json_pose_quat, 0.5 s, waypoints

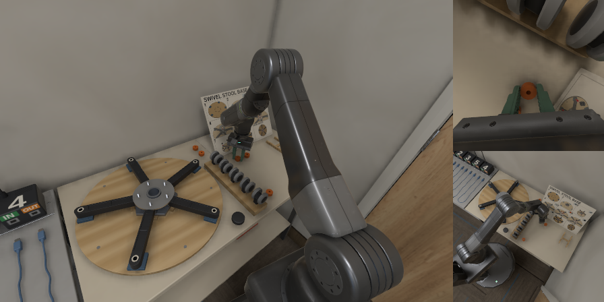R 668 -126 10, 0 0 -100, 71 70 0, 29. Base. Camera 14 311 641, 69 -39 -61, -43 -90 9
{"arm": {"position": [0.668, -0.126, 0.010], "rotation": [0.001, 0.387, 0.922, -0.002], "gripper": 0.029}, "base": [0.000, 0.000, 0.000]}

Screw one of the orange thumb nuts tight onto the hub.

{"arm": {"position": [0.669, -0.122, 0.050], "rotation": [0.001, 0.372, 0.928, -0.001], "gripper": 0.015}}
